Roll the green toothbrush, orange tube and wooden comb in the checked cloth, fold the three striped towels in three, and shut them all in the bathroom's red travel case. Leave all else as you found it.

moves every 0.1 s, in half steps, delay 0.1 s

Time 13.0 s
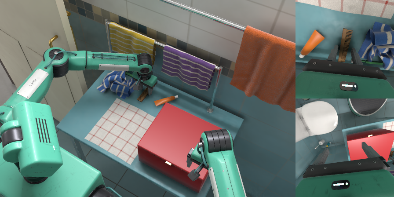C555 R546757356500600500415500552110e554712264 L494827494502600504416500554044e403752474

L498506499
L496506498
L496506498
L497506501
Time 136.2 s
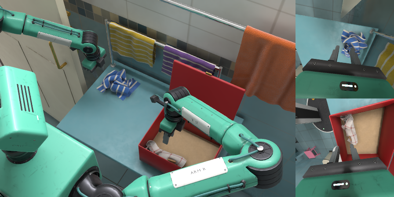C555 R519780400490598483550520584035e571694336 L440793494505600508553490584036e354698479

R511510490
R501502498500500500497
hold
R498498499500500500497
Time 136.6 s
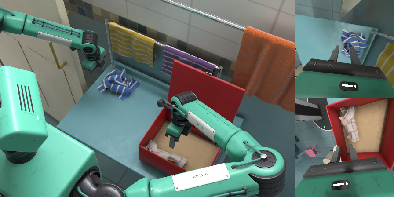C555 R523783398488597481549523584029e572696332 L440793495505600508553490584036e354698479

hold
R499498497500500500497
hold
R498498499500500500497
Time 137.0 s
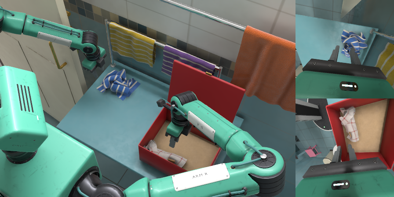C555 R523783398488597481549523584023e572696332 L440793494505600508553490584036e354698479

hold
R498498499500500500497
R499500497
R499500497500500500497
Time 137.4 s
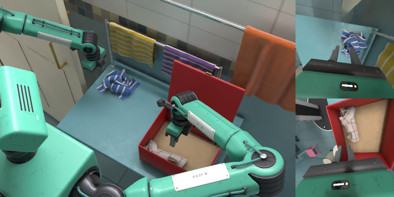C555 R523783398488597480549523584017e572696332 L440793494505600508553490584036e354698479

hold
R498498499500500500497
hold
R499498497501500498497
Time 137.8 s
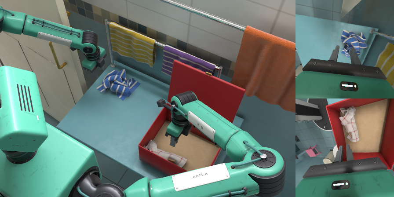C555 R523783398488597480549523584011e572696332 L440793494505600508553490584036e354698479

hold
R499498497500500500497
R495504502500500504522
R486512507500502509500
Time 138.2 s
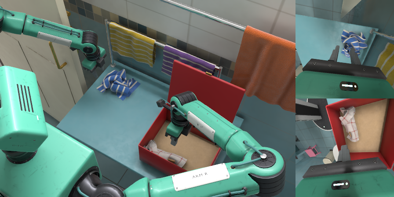C555 R523783398489597481549523584000e572696332 L440793494505600508553490584036e354698479

R477522512501504512526
R469534515502504516500
R467540516503504519504
R467544514503504517500
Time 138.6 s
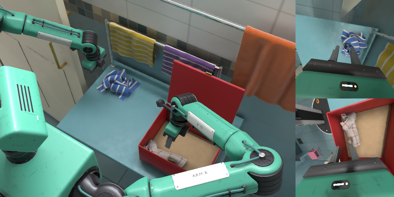C555 R518788400480596481549527583032e572700335 L440793494505600508553490584036e354698479

R470544513501504512504
R472546509501504507500
R474546508e492526532
R476548505501500503500e491522533
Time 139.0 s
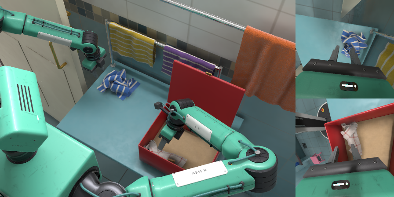C555 R512798403470594483549530582040e571708339 L440793494505600508553490584036e354698479

R479546502
R482542501
R487536499
R490526498
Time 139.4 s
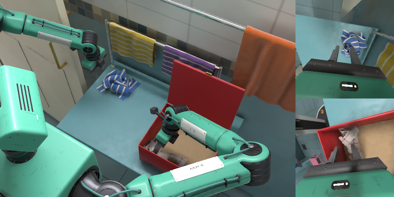C555 R508809404469593483548531582040e570712345 L440793494505600508553490584036e354698479

R495514498
hold
hold
hold
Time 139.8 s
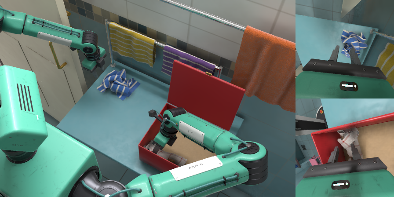C555 R506813404469594483548531582040e569715347 L440793494505600508553490584036e354698479

R498502499
R498506499
R496510498
R496510498
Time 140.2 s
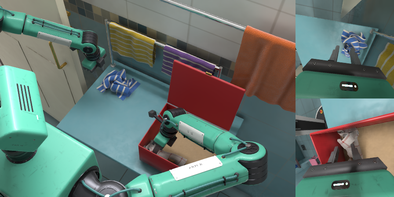C555 R506814404469594483548531582040e569715347 L440793495505600508553490584036e354698479

R498510499
R498510499
R497510497
R497510497
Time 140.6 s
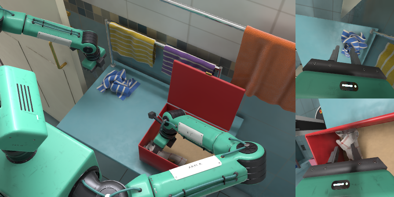C555 R506816404469594483548531582040e569717348 L440793495505600508553490584036e354698479

R496510498
R496510498
R498508499
R498508499
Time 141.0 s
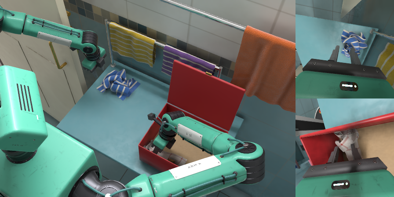C555 R505819404469594483548531582040e569718349 L440793495505600508553490584036e354698479

R496510498
R496512498
R498510499501502498500
R498506499
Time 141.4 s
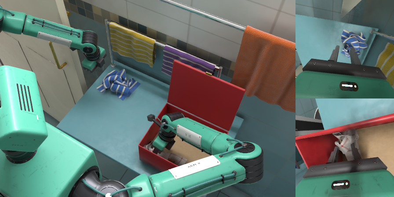C555 R505821404469594483548531582040e568720349 L440793495505600508553490584036e354698479

hold
R499500497
hold
R499500497500500500490
R499500497500500500490
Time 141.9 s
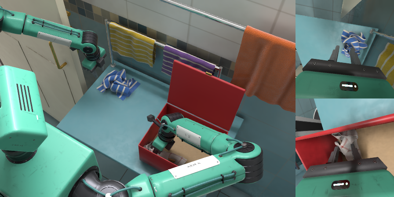C555 R505822404470594484549530582040e568720350 L440793494505600508553490584036e354698479

R499500497500500500490
R499498497500500500490
R499498497500500500490
R500498500500500500490
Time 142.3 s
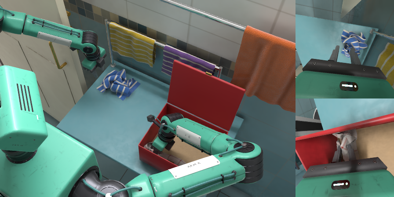C555 R505822404470594484549530582021e568720350 L440793495505600508553490584036e354698479

R500498500500500500491
R498500499500500500494
R499500497500500500495
R499500497500500500495
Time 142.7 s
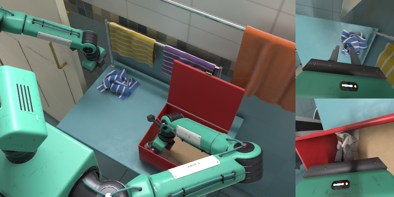C555 R505822404470594483549530582010e568720350 L440793494505600508553490584036e354698479

R501500498500500500495
hold
hold
R500492500
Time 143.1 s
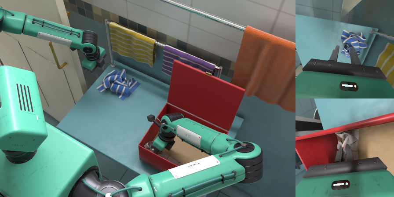C555 R505822404469594483549531582010e568720350 L440793494505600508553490584036e354698479

R502482501
R504474502500498500500e503480499
R505468502
R506464505
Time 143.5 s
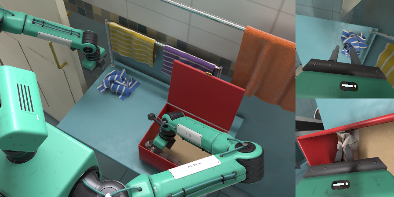C555 R506819405469594483549530582010e568718349 L440793495505600508553490584036e354698479

R507464503
R508466501503498499500
R511468500502498496500
R513468499502500495500
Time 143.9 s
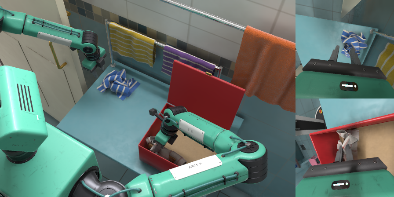C555 R507812406470594484548530583010e569714347 L440793495505600508553490584036e354698479

R513466499503500493500
R514468498502498490500
R515468496503498488500
R515468496503498488500
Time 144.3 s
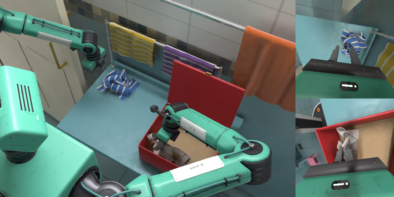C555 R511805406475596485549526583010e570709345 L440793494505600508553490584036e354698479

R515468496502498490500
R515468496503498493500e498474495
R513468495503498493500e498474495
R513468495502500490500
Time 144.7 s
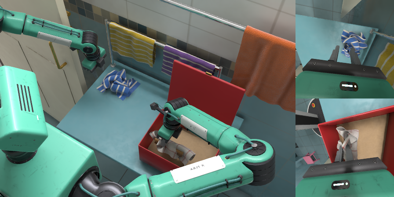C555 R514798406482598487549520585010e570704342 L440793494505600508553490584036e354698479

R513466495502500490500
R513468495504498491500
R513468495503498493500
R511470494501500492500
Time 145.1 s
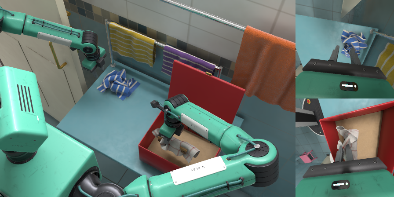C555 R517791405489599490550514585010e571699339 L440793495505600508553490584036e354698479

R511474496501500492500
R506482496
R503486497502500496500
hold
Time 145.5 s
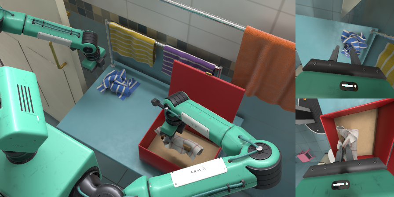C555 R520786404494599491550511586010e571696337 L440793494505600508553490584036e354698479

hold
R499498497
hold
hold
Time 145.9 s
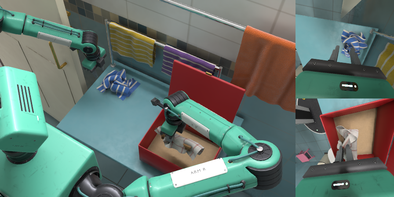C555 R520785404495599491550510586010e571695337 L440793494505600508553490584036e354698479

hold
hold
hold
R498500499
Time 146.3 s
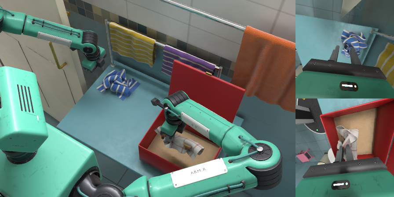C555 R520785404495599491550510586010e571695337 L440793494505600508553490584036e354698479

hold
hold
hold
hold
hold
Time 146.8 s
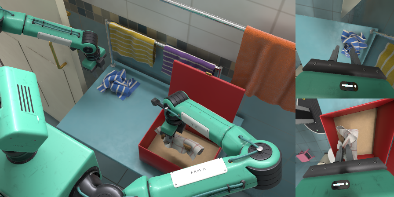C555 R520786404495599491551510586010e571695337 L440793494505600508553490584036e354698479

hold
hold
hold
hold
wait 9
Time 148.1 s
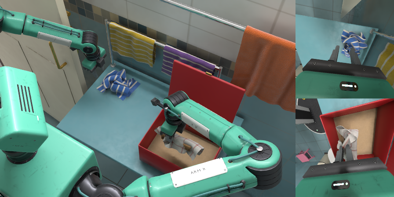C555 R520786404495599491551510586010e571695337 L440793494505600508553490584036e354698479

hold
hold
hold
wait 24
R502508505498500504500
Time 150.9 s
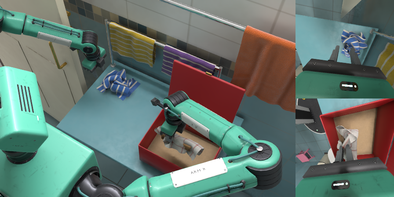C555 R520786404495599491551510586010e571695337 L440793494505600508553490584036e354698479

R507520514499500506500
R510534522498500510500
R510542526497500512500
R511548525497502512500e495528531
